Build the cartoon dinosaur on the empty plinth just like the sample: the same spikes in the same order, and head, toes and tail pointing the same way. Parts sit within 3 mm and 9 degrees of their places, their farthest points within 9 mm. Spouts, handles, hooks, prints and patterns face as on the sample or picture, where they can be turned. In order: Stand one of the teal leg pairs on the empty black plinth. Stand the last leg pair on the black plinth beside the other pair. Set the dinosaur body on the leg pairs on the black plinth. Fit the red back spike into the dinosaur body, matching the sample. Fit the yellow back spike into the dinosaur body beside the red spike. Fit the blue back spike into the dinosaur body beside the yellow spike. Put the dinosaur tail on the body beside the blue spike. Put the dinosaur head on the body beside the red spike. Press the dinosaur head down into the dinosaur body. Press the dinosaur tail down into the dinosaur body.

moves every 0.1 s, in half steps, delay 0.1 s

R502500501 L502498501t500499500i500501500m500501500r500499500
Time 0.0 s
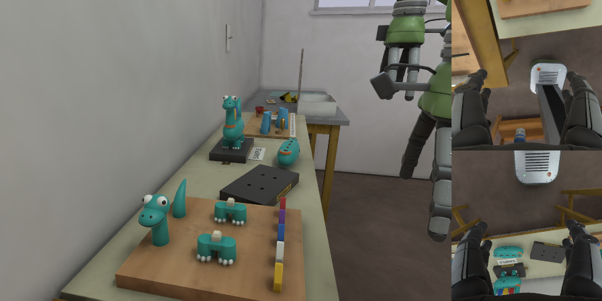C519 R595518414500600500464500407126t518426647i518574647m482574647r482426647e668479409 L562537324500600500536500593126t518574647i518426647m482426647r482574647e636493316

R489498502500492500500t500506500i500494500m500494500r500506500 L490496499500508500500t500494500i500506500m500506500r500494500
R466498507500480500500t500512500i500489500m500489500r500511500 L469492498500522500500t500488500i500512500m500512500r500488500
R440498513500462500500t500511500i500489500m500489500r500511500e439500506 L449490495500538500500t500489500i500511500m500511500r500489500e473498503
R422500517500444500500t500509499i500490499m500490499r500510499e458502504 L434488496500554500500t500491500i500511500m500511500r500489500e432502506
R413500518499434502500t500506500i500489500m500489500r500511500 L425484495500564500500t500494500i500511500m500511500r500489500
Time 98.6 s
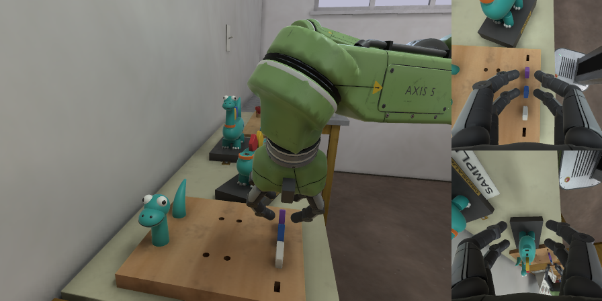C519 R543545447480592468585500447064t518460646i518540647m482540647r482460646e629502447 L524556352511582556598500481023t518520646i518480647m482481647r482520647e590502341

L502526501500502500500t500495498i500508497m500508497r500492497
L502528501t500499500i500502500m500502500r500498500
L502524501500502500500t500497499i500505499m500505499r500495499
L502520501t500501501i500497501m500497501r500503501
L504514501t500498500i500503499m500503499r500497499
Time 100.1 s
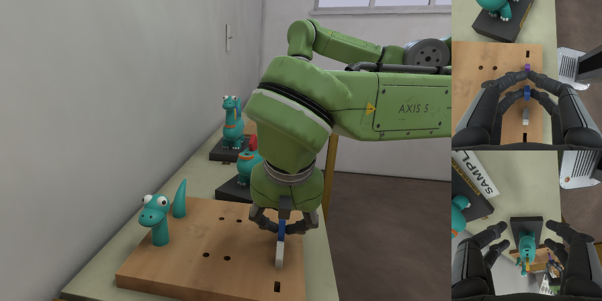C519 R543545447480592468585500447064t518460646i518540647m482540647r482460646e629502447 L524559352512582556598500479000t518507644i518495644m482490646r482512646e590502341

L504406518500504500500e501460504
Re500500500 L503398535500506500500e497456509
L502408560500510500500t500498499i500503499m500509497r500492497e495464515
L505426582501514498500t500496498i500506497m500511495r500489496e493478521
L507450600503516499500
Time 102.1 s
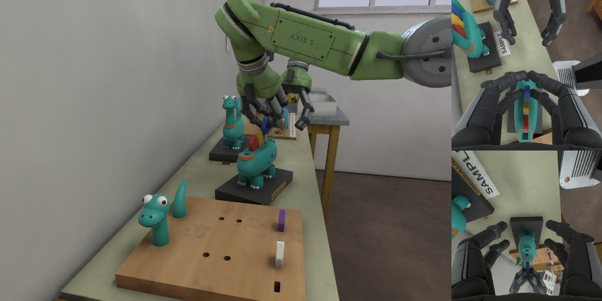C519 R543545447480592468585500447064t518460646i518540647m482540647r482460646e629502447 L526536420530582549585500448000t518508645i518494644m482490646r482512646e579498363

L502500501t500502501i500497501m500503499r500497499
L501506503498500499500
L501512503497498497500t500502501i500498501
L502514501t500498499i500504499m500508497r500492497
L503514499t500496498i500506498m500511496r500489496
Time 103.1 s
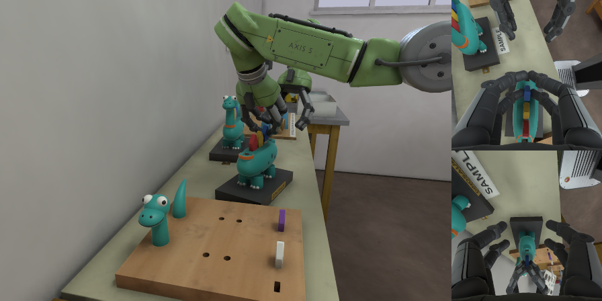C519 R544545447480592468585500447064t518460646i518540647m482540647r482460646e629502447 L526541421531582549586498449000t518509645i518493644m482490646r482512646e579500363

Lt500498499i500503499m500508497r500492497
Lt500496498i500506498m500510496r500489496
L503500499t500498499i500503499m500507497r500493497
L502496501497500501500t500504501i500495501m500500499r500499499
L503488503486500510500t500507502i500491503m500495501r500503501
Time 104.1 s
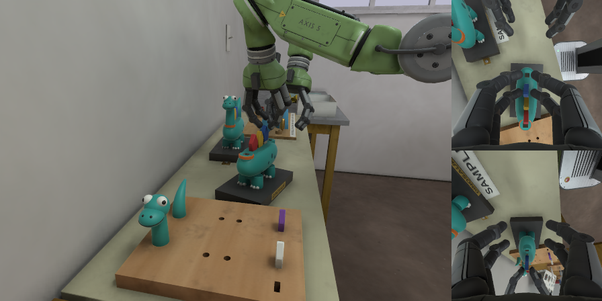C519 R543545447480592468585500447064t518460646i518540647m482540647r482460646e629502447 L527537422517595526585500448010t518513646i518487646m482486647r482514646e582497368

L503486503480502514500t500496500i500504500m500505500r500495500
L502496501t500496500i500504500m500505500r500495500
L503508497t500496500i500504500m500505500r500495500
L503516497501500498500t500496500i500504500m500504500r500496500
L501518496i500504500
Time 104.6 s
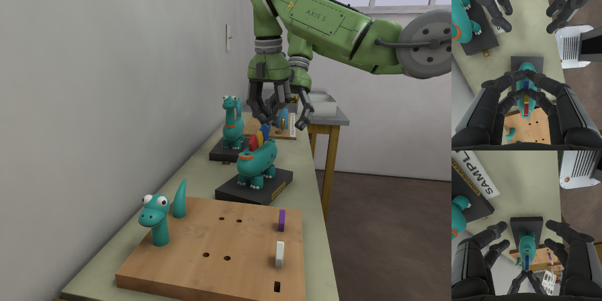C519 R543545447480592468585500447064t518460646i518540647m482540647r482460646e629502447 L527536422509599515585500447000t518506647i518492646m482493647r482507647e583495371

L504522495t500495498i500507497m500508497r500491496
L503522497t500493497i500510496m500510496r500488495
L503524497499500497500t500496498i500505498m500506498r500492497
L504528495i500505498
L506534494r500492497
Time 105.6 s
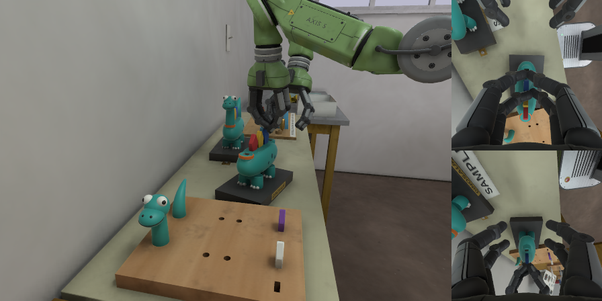C519 R544545447480592468585500447064t518460646i518540647m482540647r482460646e629502447 L527540421508599514585500447000t518506646i518493647m482503640r482513648e583497371

L505518498t500497499m500495505
L505508498501500498500t500501500i500500499m500490506r500493497
L503494499500500500500t500503500i500498500m500488507r500496498
L499478497t500510500i500491500m500480506r500505498
L493464491502504501500t500515500i500486500m500474505r500512499
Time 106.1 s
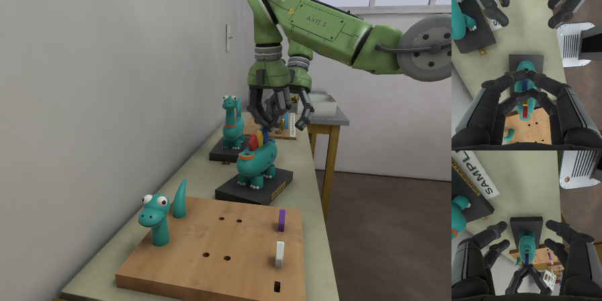C519 R543545447480592468585500447064t518460646i518540647m482540647r482460646e629502447 L527539421508599513585500447001t518508646i518492646m482499643r482511647e584497371

L477466475501524503500t500518500i500482500m500475502r500517500
L461474461499544502500t500513500i500486500m500485500r500514500
L453488454497560501500m500493500r500508500e461470503
L453500454497568503500t500502500r500503500
L456508457497570503500
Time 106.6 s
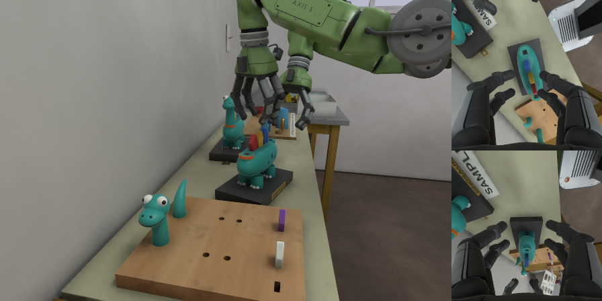C519 R544545447480592468585500447064t518460646i518540647m482540647r482460646e629502447 L519533413511599509562500422040t518528646i518472646m482471646r482528647e578491371

L459512460499570504500
L462510463498570506500m500501500r500499500
L466510463498572506500
L468508465500572506500i500501500
L468508465501570504500
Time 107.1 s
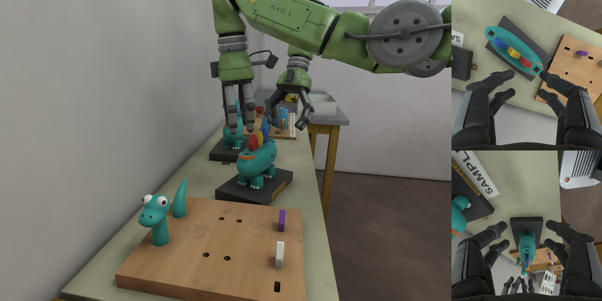C519 R543545447480592468585500447064t518460646i518540647m482540647r482460646e630501447 L507536402510599500496500400041t518528646i518472646m482472646r482528647e569493371

L468510465501570504500
L467510467501570504500
L465510467502570505500
L468508465502570505500
L468508465502570505500
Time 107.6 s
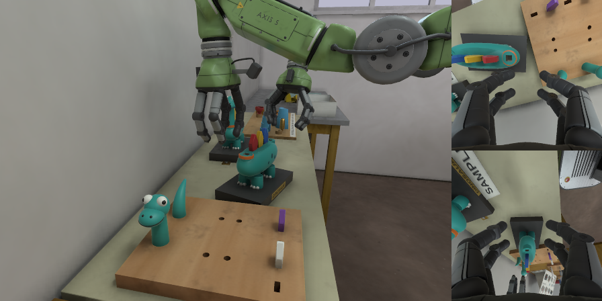C519 R543545447480592468585500447064t518460646i518540647m482540647r482460646e630501447 L497539393506600496437501422040t518528646i518472646m482472646r482528647e563499369

L466508465502572505500
L466512465503572503500
L465514462503572503500
L463518461503570503500
L463524461503570503500
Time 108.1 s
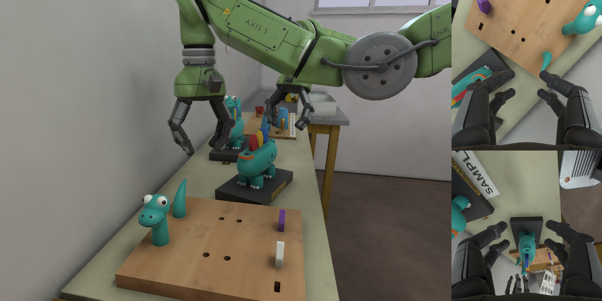C519 R543545447480592468585500447064t518460646i518540647m482540647r482460646e630501447 L488543384501600497405500470040t518528646i518472646m482472646r482528647e559503366

L466536463504568501500
L470546466504564501500
L481548476502544501500
L491542488501522503500
L499526497
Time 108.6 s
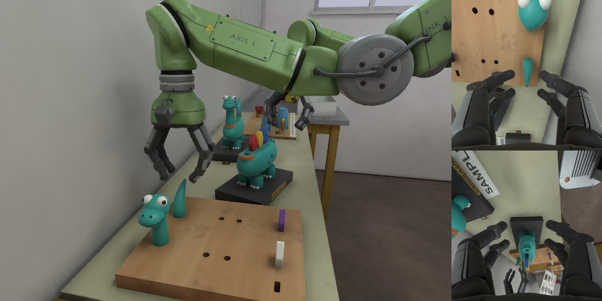C519 R543545447480592468585500447064t518460646i518540647m482540647r482460646e630501447 L480554376501600500402501520040t518528646i518472646m482472646r482528647e555504361

hold
hold
L504496501500500500500
Le502482501
hold
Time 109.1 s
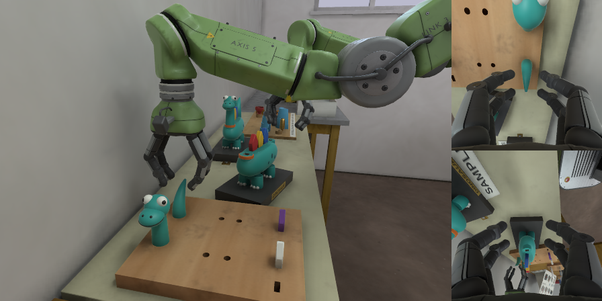C519 R543545447480592468585500447064t518460646i518540647m482540647r482460646e630501447 L480556376500600500402500521040t518528646i518472646m482472646r482528647e555505361

hold
L504498499
L504510499t500499500r500499500
L504530499t500496499i500505499m500505499r500494499
L504542501t500498500i500502500m500502500r500498500
L502540501t500499500i500502500m500502500r500497500
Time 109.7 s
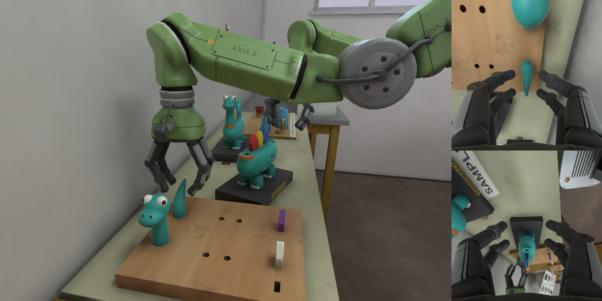C519 R543545447480592468585500447064t518460646i518540647m482540647r482460646e630501447 L480561376500600500402500521035t518526646i518475646m482475646r482524646e555506361

L502534501t500495499i500506499m500507499r500493498
L502526501t500496500i500503500m500504500r500497500
L504516501t500495501i500503501m500504501r500496501
L504506499t500497501i500503501m500503501r500497501
Lt500496500m500504500r500496500
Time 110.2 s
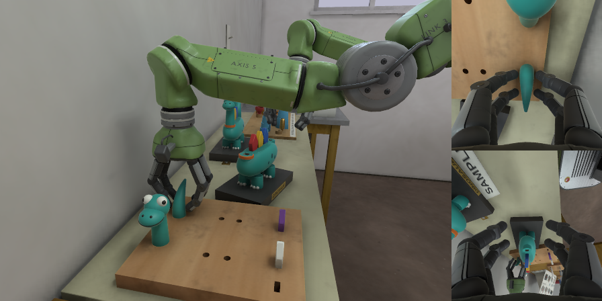C519 R543545447480592468585500447064t518460646i518540647m482540647r482460646e630501447 L480567376500600500402500521026t518521647i518478646m482479646r482520647e556506361

Lt500496500i500505500m500504500r500497500
L502498501t500496499i500505499m500505499r500495499
Lt500493497i500510496m500509496r500490496
L502490501t500490496i500515494m500513495r500487495
L502474501m500510496
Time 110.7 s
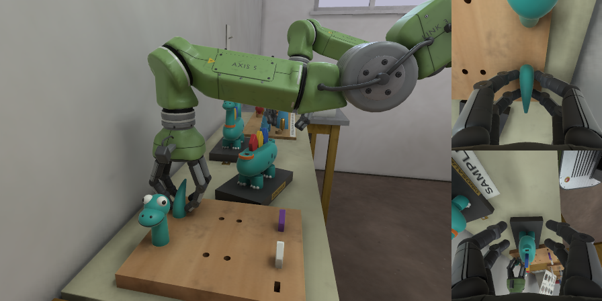C519 R543545447480592468585500447064t518460646i518540647m482540647r482460646e630501447 L480567376500600500402500521020t518518646i518482646m482490643r482509643e556506361

L505454504t500489497i500515495m500507498r500493498
L512440508500502500500m500504499
L524428521500504500500
L542422538500506500500t500491496i500513495m500502499r500498499
L555428553500510500500t500494498i500510497m500499501r500501501
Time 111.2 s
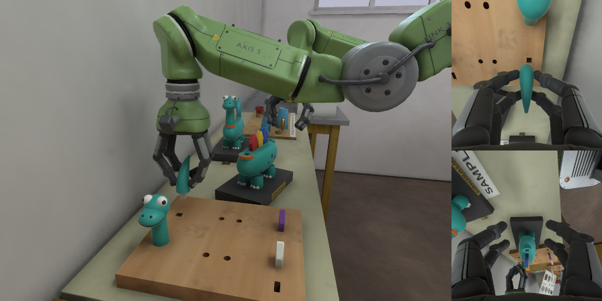C519 R543545447480592468585500447064t518460646i518540647m482540647r482460646e630501447 L484552380499600500403499523020t518517647i518482646m482493643r482506643e558507363

L565438563499512497500t500495498i500507498m500496501r500504501
L569448569499512497500t500496498i500506498m500496501r500504501
L571454569501514498500i500505498m500495501r500505501
L573456570501514498500i500507498m500498501r500502501
L575456571501514496500t500493498i500511497m500504499r500496499
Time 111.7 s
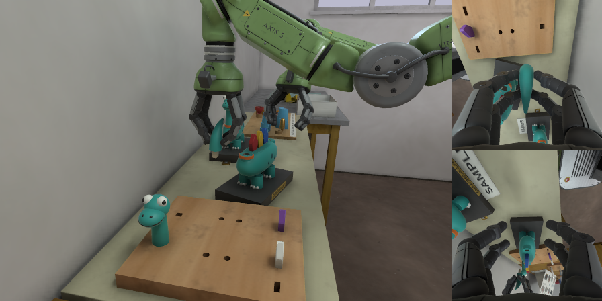C519 R543545447480592468585500447064t518460646i518540647m482540647r482460646e630501447 L499539396499600500406499534021t518518646i518481646m482488644r482511644e565506368

L575454571499514497500t500490497i500515495m500509497r500491497
L573456570499514497500t500489496i500516494r500492496
L572458572501514498500i500515495r500495498
L572460572501514498500t500491497i500512496m500501499r500499499
L570472567501512498500t500493498i500511497m500500501r500501501
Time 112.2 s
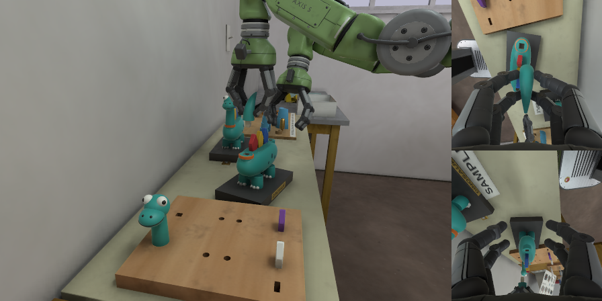C519 R543545447480592468585500447064t518460646i518540647m482540647r482460646e629501447 L518528415499600500411500545019t518517646i518482646m482493643r482506643e577495374

L565492561501510498500i500509497m500499501r500501501
L554522551501508498500t500494498m500498501r500502501
L538552537501508498500t500495499i500507498m500497501r500502501
L522564521t500496499i500506498m500496501r500504501
L512554508t500496499i500505499m500496501r500504501
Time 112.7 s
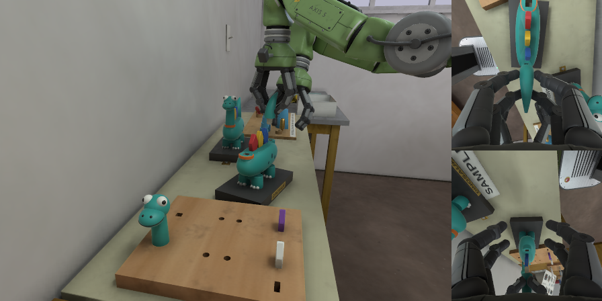C519 R544545447480592468585500447064t518460646i518540647m482540647r482460646e629501447 L531535428501600499415501552021t518518647i518481647m482490645r482509644e584497379

L506534502t500497499i500504499m500496501r500504501
L503516499
hold
Lt500496498i500506498m500501500r500499500
Lt500495498i500507497m500503499r500498499
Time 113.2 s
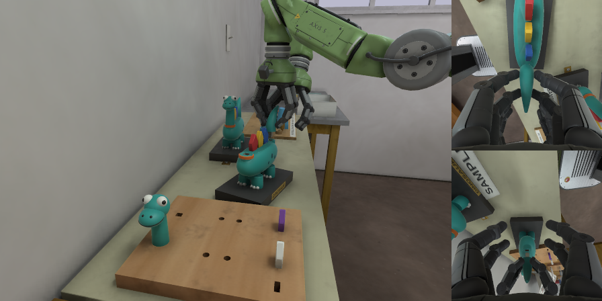C519 R543545447480592468585500447064t518460646i518540647m482540647r482460646e630501447 L532539429501600500415501552021t518518647i518481647m482486646r482512645e585501379

L501500498502500501500t500494498i500508497r500497499
L501504496506500500500t500492497i500510496m500505498r500495498
L501508496t500491497i500512496m500505498r500494498
L501510496e501504496
L501510496i500511497r500498500e501500498
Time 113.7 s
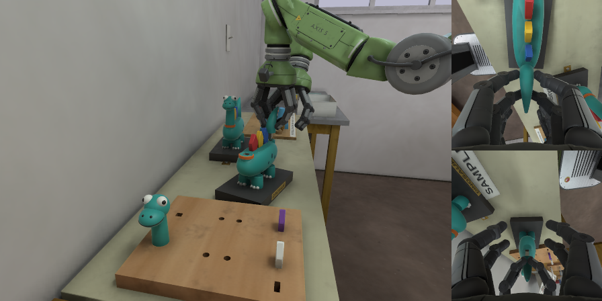C519 R543545447480592468585500447064t518460646i518540647m482540647r482460646e630501447 L532541429501600503415499552020t518517647i518482646m482492643r482506643e585503377

L501510498t500493498i500510497m500500501r500501500e501504498
L503510499t500494498i500509497m500499500e500506500
Lt500495499i500508498m500498501r500503501
Lt500496499i500506499m500496501r500504502
hold
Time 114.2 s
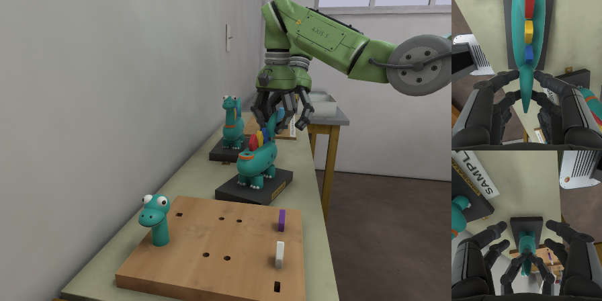C519 R543545447480592468585500447064t518460646i518540647m482540647r482460646e629501447 L532543429501600503415499552020t518518647i518481647m482491644r482508644e585503377

Lt500496499i500505499m500497501r500503501
Lt500498499i500503499m500499500r500501500
L502498501t500500499i500501500m500502500r500498499
Lt500501500i500499500m500501499r500499499
Lt500502501i500498500m500499500r500501500
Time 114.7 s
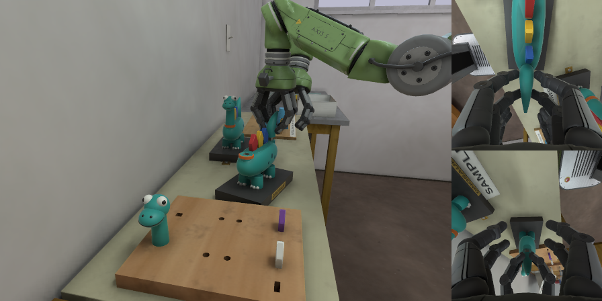C519 R543545447480592468585500447064t518460646i518540647m482540647r482460646e629501447 L532543429501600502415499552023t518519647i518480647m482489645r482510645e585503377

L501490498t500502500i500498500m500498500r500502500
L501474498t500503500i500497500m500497500r500503500
L503456499t500507499i500492499m500489501r500512501
L503444499t500507500m500487502r500514502
L495448490t500502500i500498500m500492502r500509502
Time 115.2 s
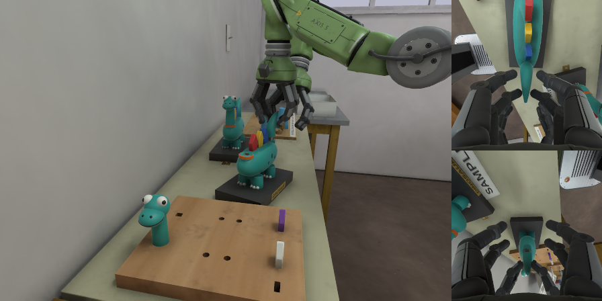C519 R543545447480592468585500447064t518460646i518540647m482540647r482460646e629501447 L532535429501600503415499552037t518526647i518473647m482479646r482520646e585498378

L482464473t500504500i500496500m500491501r500509501
L467484450501498498500t500507500i500493500m500490500r500510500
L450498430503494499500i500494500r500509500
L441506416503492499500
L438512410503490499500
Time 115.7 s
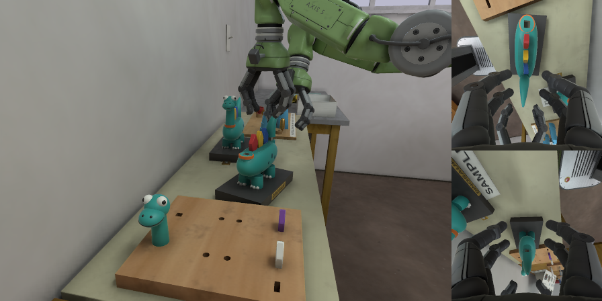C519 R543545447480592468585500447064t518460646i518540647m482540647r482460646e629501447 L523531417501600504413499550050t518533647i518467647m482468646r482532647e582495374

L438512410503490499500m500499500
L438512410503490499500
L440512411503488499500
L440512411503488499500
L438512410504488499500
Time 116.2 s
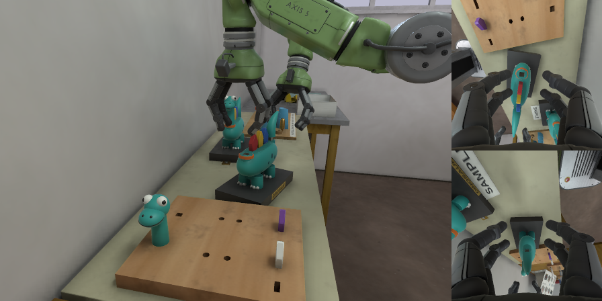C519 R543545447480592468585500447064t518460646i518540647m482540647r482460646e630501447 L507535394503600507409500541051t518533647i518467647m482467646r482533647e574497365

L437512412504488499500
L437512412504488499500
L438512410504488499500
L440512411503488499500
L439512413502490501500
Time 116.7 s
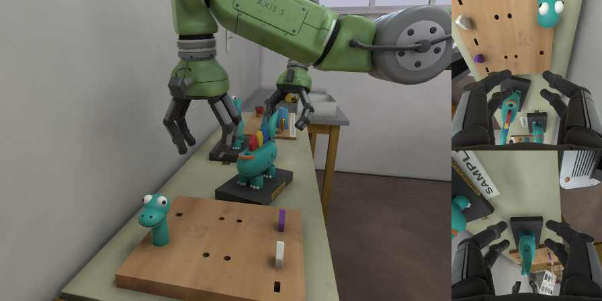C519 R543545447480592468585500447064t518460646i518540647m482540647r482460646e630501447 L490538370505599512405501531051t518533647i518467647m482467646r482533647e563496356

L441514416502490501500
L444518419504492501500
L454520433501494503500
L469524455499496502500
L485518478499498502500
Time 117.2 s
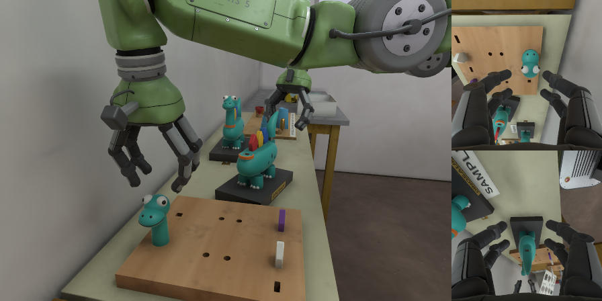C519 R543545447480592468585500447064t518460646i518540647m482540647r482460646e630501447 L475544349505599515403501524051t518533647i518467647m482467646r482533647e548491345

L496508492
hold
hold
hold
hold
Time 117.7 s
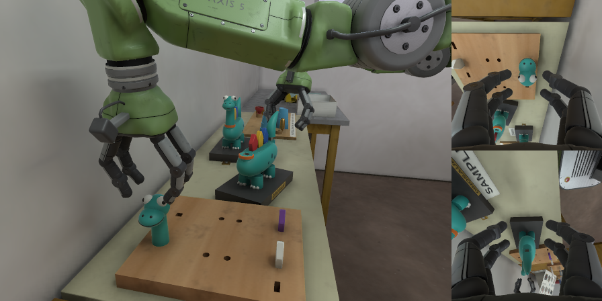C519 R543545447480592468585500447064t518460646i518540647m482540647r482460646e630501447 L474546348504599515403500524051t518533647i518467647m482467646r482533647e548491344

hold
L502496505
hold
hold
hold
R503480499t500503500i500497500m500497500r500503500 L504516499t500497500i500503500m500503500r500497500
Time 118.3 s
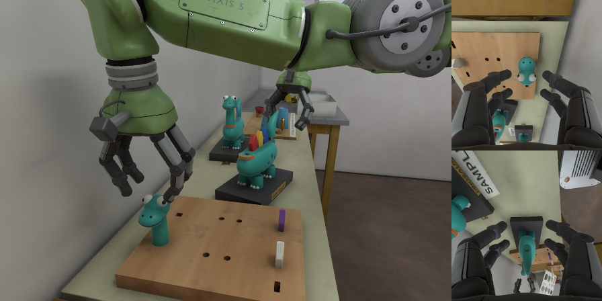C519 R543545447480592468585500447064t518460646i518540647m482540647r482460646e630501447 L474546348504599515403500524051t518533647i518467647m482467646r482533647e548491345

R501460496t500505500i500495500m500495500r500505500 L504532499t500494500i500505500m500505500r500495500
R496442492505500498500t500505500i500495500m500495500r500505500 L504538501500498500500i500505500r500495500
R493438485511500493500t500505500i500495500m500495500r500505500 L502532501t500496499i500505499m500505499r500495499
R486444478519500488500t500505500i500495500m500495500r500505500 L504526501t500490497i500515496m500514496r500485496
R482456473525500483500t500505500i500495500m500495500r500505500 L504518501t500495500i500504500m500504500r500496500
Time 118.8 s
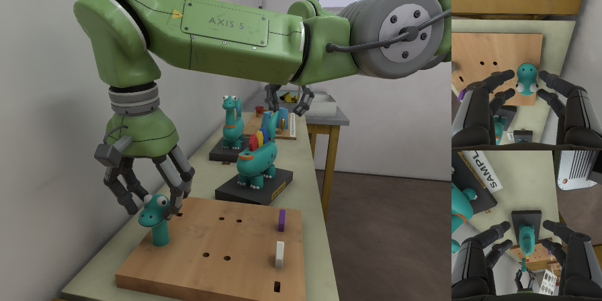C519 R542533445482595473585500447052t518466646i518534647m482534647r482466647e627496446 L474554348504599515403501523038t518527646i518473646m482473646r482527646e548493345

R480468467527500482500t500505500i500495500m500495500r500505500 L504510501t500497501i500503501m500502501r500498501
R480476466527500482500t500505500i500494500m500494500r500505500 Lt500499500i500503500m500503500r500497500
R479484463527500482500t500505500i500494500m500494500r500505500 L504504501t500490496i500517494m500516495r500484495
R478492460527500482500t500505500i500494500m500494500r500505500 Lt500482493i500527489m500526490r500474489
R476502460527500484500t500505500i500494500m500494500r500505500 Lt500482493i500527489m500526490r500474489
